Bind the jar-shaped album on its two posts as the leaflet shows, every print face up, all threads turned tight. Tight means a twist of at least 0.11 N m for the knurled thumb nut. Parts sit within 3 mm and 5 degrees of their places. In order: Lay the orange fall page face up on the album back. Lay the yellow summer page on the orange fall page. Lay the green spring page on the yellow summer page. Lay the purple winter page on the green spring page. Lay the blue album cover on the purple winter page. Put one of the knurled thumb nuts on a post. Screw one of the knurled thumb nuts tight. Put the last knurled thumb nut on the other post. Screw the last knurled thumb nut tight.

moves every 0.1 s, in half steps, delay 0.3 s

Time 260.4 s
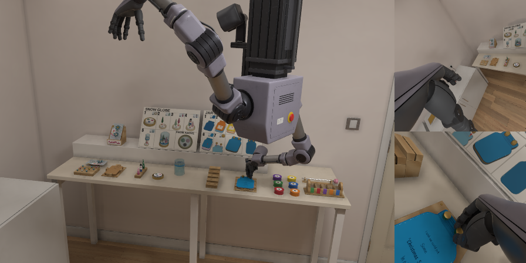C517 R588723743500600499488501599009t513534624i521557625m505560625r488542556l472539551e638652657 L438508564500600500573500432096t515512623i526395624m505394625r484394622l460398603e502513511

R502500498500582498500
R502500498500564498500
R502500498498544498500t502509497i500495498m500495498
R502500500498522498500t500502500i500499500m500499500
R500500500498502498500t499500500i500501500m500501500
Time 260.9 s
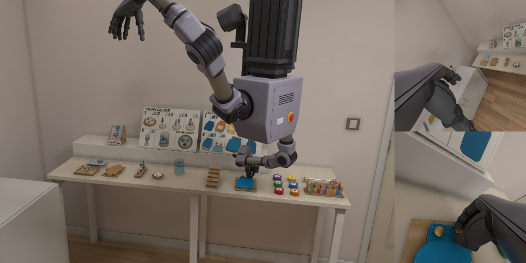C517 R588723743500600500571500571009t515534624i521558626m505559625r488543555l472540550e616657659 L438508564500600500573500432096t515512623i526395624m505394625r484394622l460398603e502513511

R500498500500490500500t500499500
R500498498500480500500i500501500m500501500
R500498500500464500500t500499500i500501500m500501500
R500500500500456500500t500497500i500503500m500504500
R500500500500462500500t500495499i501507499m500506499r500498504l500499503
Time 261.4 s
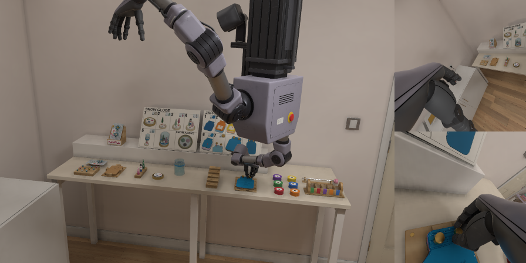C517 R588723743501600500582499558012t514533625i522559626m505561626r488543555l472540550e612658662 L438508564500600500573500432096t515512623i526395624m505394625r484394622l460398603e502513511

R500502500500472500500i501505499m500504499r500497506l500499504
R500502500500484502500t500498500m500501500r500498508l500499505
Rl500499505
Rr500500504l500499504
Rr500500503l500499504
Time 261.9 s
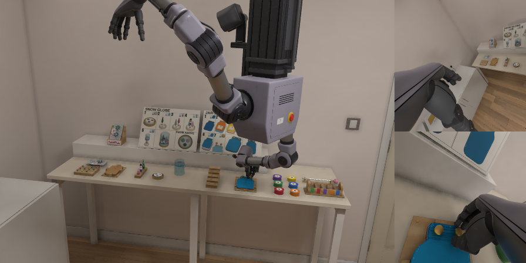C517 R588723743501600500559499580022t515528624i522565625m505566625r488541559l472539553e619657658 L438508564500600500573500432096t515512623i526395624m505394625r484394622l460398603e502513511

hold
hold
R500500498t501503500i500499500m500497500
R501500496500498500500t501506500i500496500m500495500
Rm500495500
R500500500502500500500t500505500i500496500m500495500
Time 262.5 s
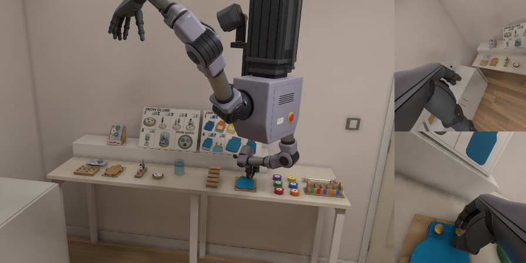C517 R588723743500600500557500582023t514528625i522566625m505565625r489540566l473538560e620657658 L438508564500600500573500432096t515512623i526395624m505394625r484394622l460398603e502513511

Rt500505500i500496500m500495500
R500500500500502500500t500501499i500496500m500500499
Rt500503499i500499500m500498499
Rt501512496i500496498m500494497r500500499l500500499
Rt502520493i499492497m500490496r500500497l500500497
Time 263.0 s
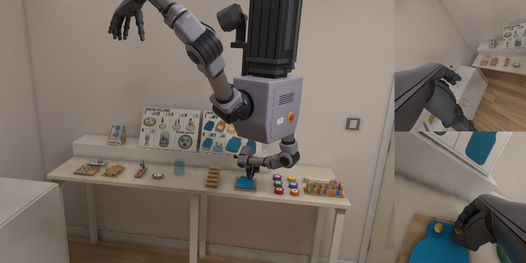C517 R588723743500600500557499582013t515533625i522561625m505560626r489540566l473538560e621657657 L438508564500600500573500432096t515512623i526395624m505394625r484394622l460398603e502513511

hold
R500500500500502500500t501517494r500500497
R500500500500522500500r500500497l500500498
R500500500500542500500l500500498
R500500500500552500500r500500497l500500498
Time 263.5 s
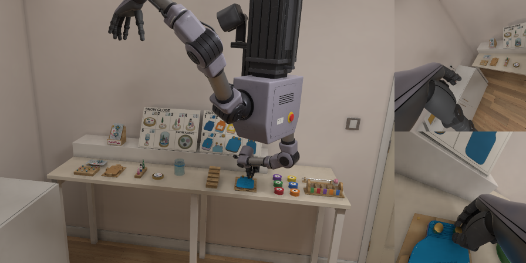C517 R588723743500600500558500582009t516535624i522561625m505558625r489540564l473538557e620657657 L438508564500600500573500432096t515512623i526395624m505394625r484394622l460398603e502513511

R500500500500550498500t503517494i499492497l500500498
R500500500500532498500t504516495r500501497l500501498
Rt505517494m500491496r500501497l500501498
Rl500501498
Rt506520493i499492497m500490495r500501498l500501498
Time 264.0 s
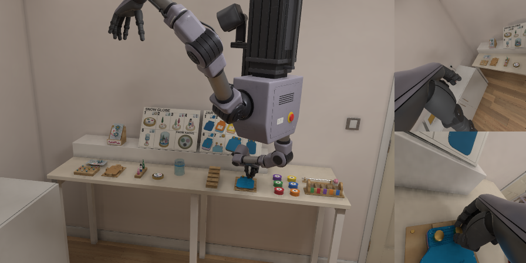C517 R588724743500600501582499557009t513536624i522560625m505558625r489540560l473538554e612658662 L438508564500600500573500432096t515512623i526395624m505394625r484394622l460398603e502513511

Rt506522492i499490497m500489495
Rt507523491i499490496m500488494r500502499l500501499
R500498498500502500500
R502500498500512500500
R502500500500520500500
R500500500498516500500
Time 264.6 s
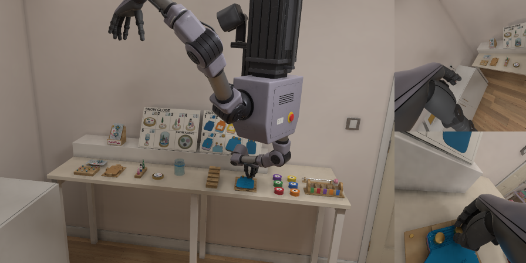C517 R588724743501600501585499553008t513536624i522560625m505558625r488542556l472540551e611658663 L438508564500600500573500432096t515512623i526395624m505394625r484394622l460398603e502513511

hold
R500500498500502500500
hold
hold
R500500498500512500500
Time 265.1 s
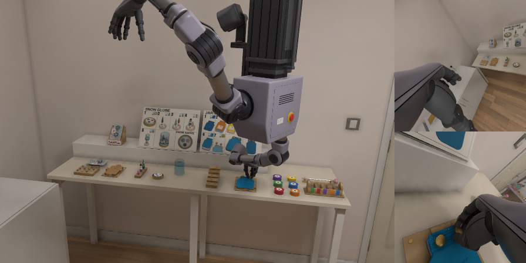C517 R588723743501600500590499544008t513536624i522560624m505558625r488543555l472540551e609657665 L438508564500600500573500432096t515512623i526395624m505394625r484394622l460398603e502513511

R500500498500522500500t508523491i499489496m500489495
R500500498500518500500
hold
hold
R500500500500512500500
R500500500500522500500
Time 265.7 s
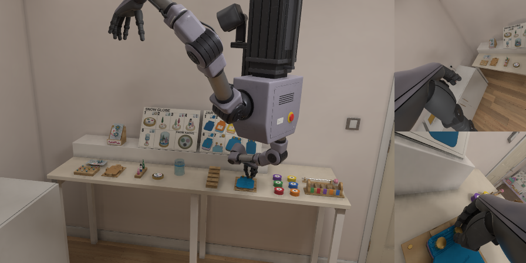C517 R588723743501600500594499535008t513536624i522560625m505558625r488543555l472540551e607657666 L438508564500600500573500432096t515512623i526395624m505394625r484394622l460398603e502513511

R500500500500518500500
hold
hold
R500500500500492500500t506518493i499491497m500492496
R500500500500484500500t502506498i500497499m500497499
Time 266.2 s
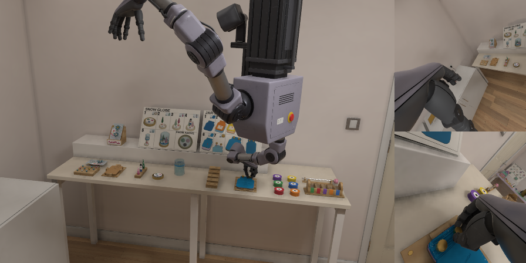C517 R588724743500600500597499525008t514536624i522560625m505558625r488543555l472540551e605657668 L438508564500600500573500432096t515512623i526395624m505394625r484394622l460398603e502513511

Rt500499500i500501500m500501500
hold
Ri500501500m500501500
Rt500499500i500501500
Rt500497500i500503500m500503500
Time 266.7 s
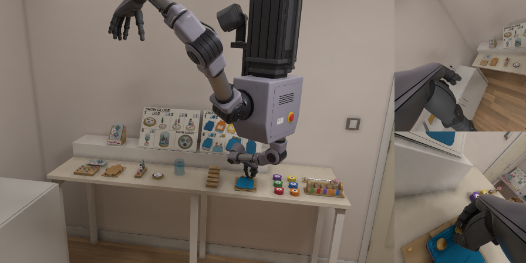C517 R588723743500600501595499532010t514534624i522561625m505559625r488543555l472540551e606657667 L438508564500600500573500432096t515512623i526395624m505394625r484394622l460398603e502513511

Rt501493500i501507500m500507500r500499503l500499502
Rt502492500m500508500r500499505l501498505
Rt502493500i500503500m500504500r500499505l501498506
Rt501495500r500499505l500499505
R500498500t501497500i500498500r500499505l500500504
R500490500t500501500r500498504
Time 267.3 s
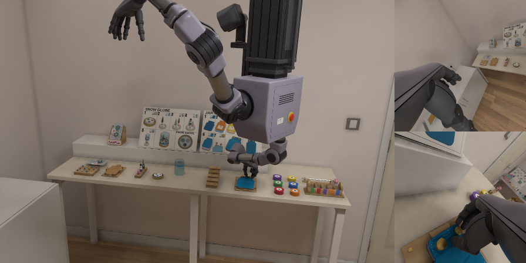C517 R588723743500600501595499531026t515527624i522569625m505567625r488542559l473538554e606657667 L438508564500600500573500432096t515512623i526395624m505394625r484394622l460398603e502513511

R500478500t500503500r500499503
R500458500
R500440500
R500428500
R500424500
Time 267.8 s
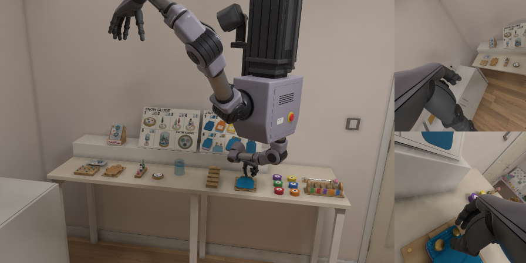C517 R588720743500600501595499531026t515526624i522567625m505567625r489540565l473538559e607657667 L438508564500600500573500432096t515512623i526395624m505394625r484394622l460398603e502513511

R500440500498498500500
R500462500
R500480500
hold
hold
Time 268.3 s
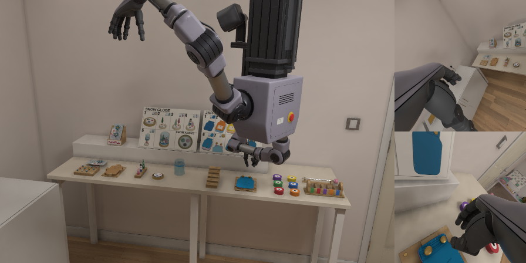C517 R588703743500600500595500532025t515527624i522567625m505567625r489541566l473538559e611657667 L438508564500600500573500432096t515512623i526395624m505394625r484394622l460398603e502513511

hold
hold
hold
hold
hold
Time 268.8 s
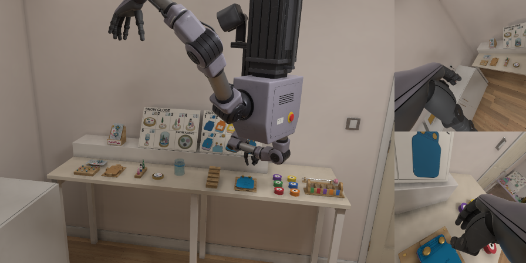C517 R588701743500600500595500532025t515527624i522567625m505567625r489541566l473538559e611657668 L438508564500600500573500432096t515512623i526395624m505394625r484394622l460398603e502513511

hold
hold
hold
hold
hold
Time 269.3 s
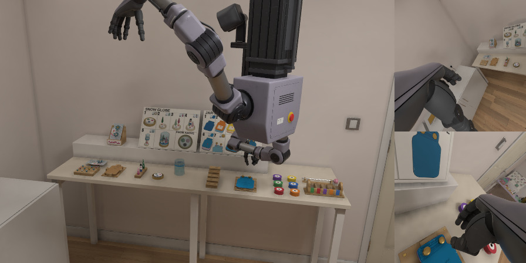C517 R588701743500600500595500532025t515527624i522567625m505567625r489541566l473538559e611657668 L438508564500600500573500432096t515512623i526395624m505394625r484394622l460398603e502513511

done
